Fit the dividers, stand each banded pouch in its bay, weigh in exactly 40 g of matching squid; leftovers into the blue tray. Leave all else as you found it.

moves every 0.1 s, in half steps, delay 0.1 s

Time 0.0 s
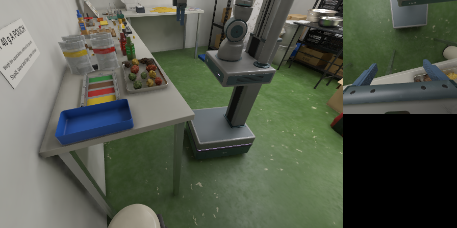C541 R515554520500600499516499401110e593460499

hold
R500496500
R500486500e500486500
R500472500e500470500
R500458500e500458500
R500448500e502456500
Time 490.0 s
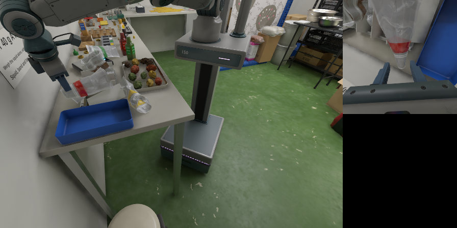C541 R408571368482592533562537431048e495502391

hold
hold
R501498498
hold
hold
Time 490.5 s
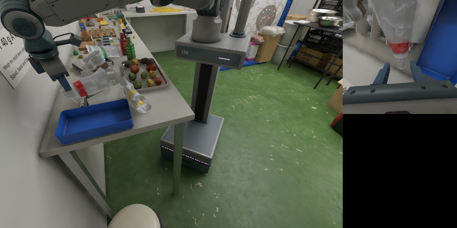C541 R408572368482592533562537431048e495502391

hold
hold
R498516506
R494534511
R491544512
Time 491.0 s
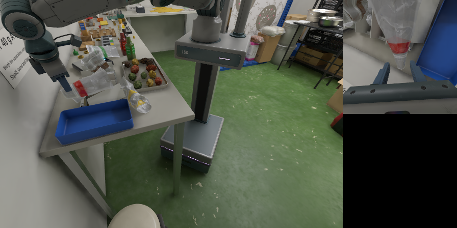C541 R408573369481592533562537431048e495502391

R490542511
R491540514
R491536514
R495524509
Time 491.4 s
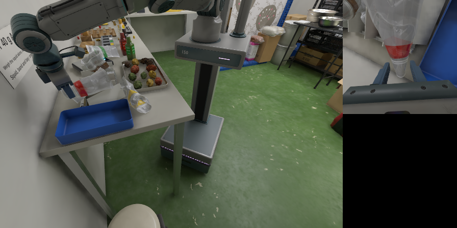C541 R406582371482592533562537431048e493507391

hold
hold
R501498498500500500497
R501500498500500500496
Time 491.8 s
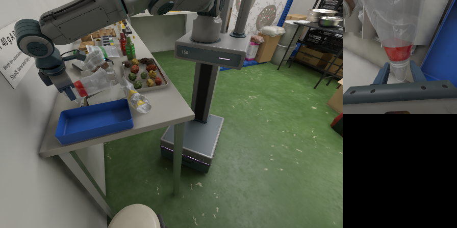C541 R406584372482592533562537431048e493508391

Re506508496
R500500500500500500497
hold
R499498502500500500497
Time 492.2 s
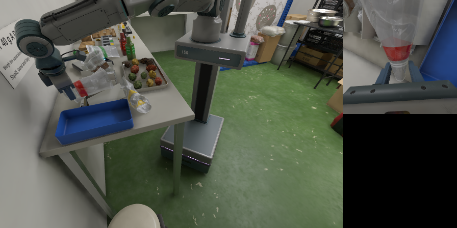C541 R406584372481592533562537431041e493509391

hold
R500500500500500500497
hold
R499500502500500500497
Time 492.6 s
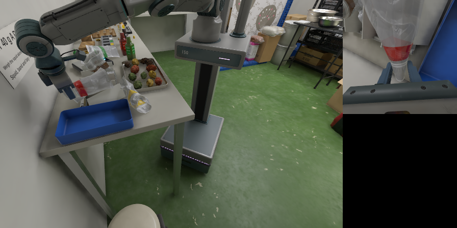C541 R406584372482592533562537431035e493509391

hold
R500498500500500500497
hold
R500500500500500500497
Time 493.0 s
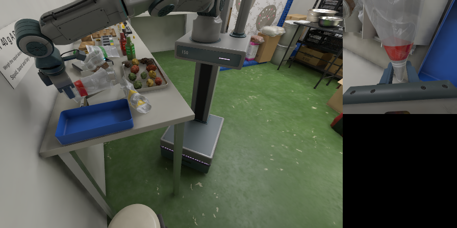C541 R406584372482592533562537431029e493509391

hold
R500500500500500500497
hold
R500500500500500500497
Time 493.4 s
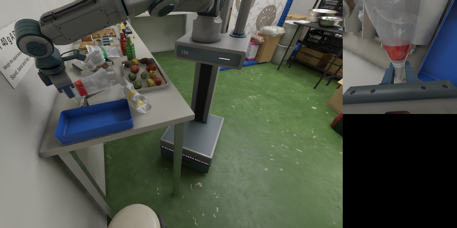C541 R406584372482592533562537431023e493509391

hold
R500500500500500500497
hold
R500500500500500500497
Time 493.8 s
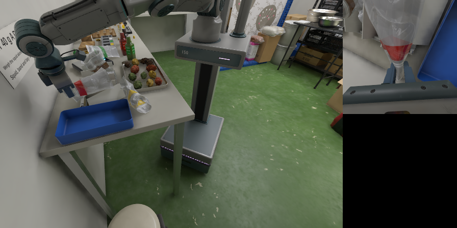C541 R406584372482592533562537431017e493509391

hold
R500500500500500500497
hold
R499500502500500500497
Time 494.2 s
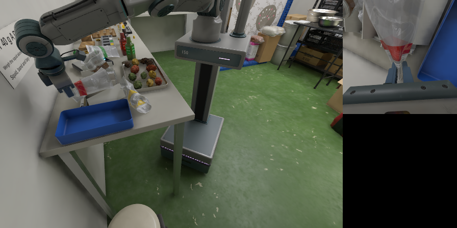C541 R406584372482592533562537431012e493509391

hold
R500498500500500500497
hold
R500500500
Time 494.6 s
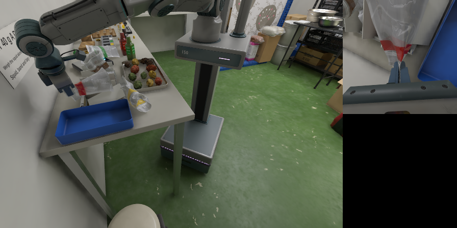C541 R406584372482592533562537431003e493509391

hold
R503500499
hold
hold
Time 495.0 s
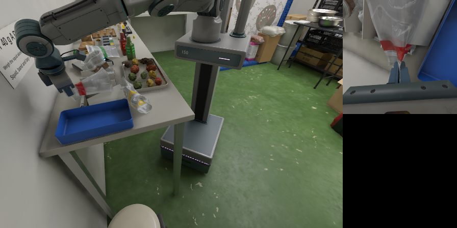C541 R406584372482592533562537431003e493509391

hold
hold
hold
hold
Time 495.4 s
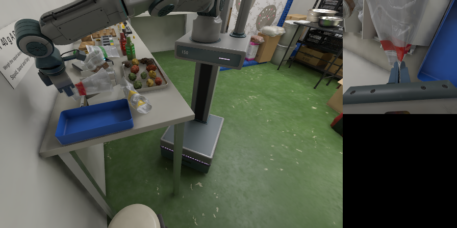C541 R406584372482592533562537431003e493509391

hold
R497500501
hold
R500500500
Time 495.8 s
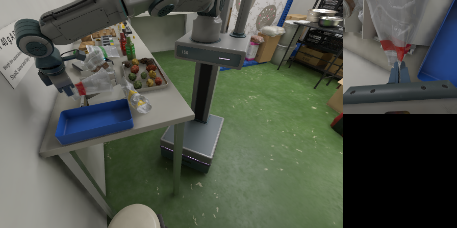C541 R406584372482592533562537431003e493509391

R500500500
R501500498
R500500500
R500500500
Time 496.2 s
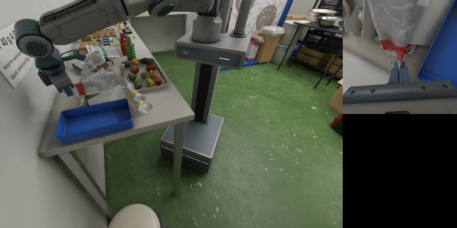C541 R406584372482592533562537431003e493509391

hold
hold
hold
hold
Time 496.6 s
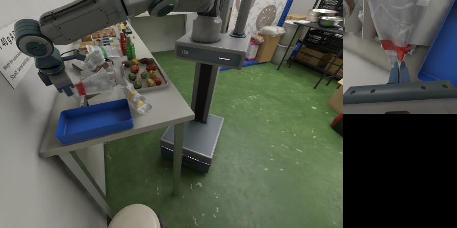C541 R406584372482592533562537431003e493509391

hold
hold
hold
hold
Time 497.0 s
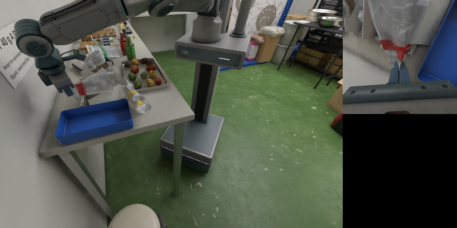C541 R406584372482592533562537431003e493509391

hold
hold
hold
hold
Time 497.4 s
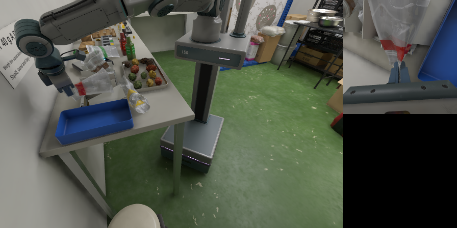C541 R406584372482592533562537431003e493509391

hold
hold
hold
hold
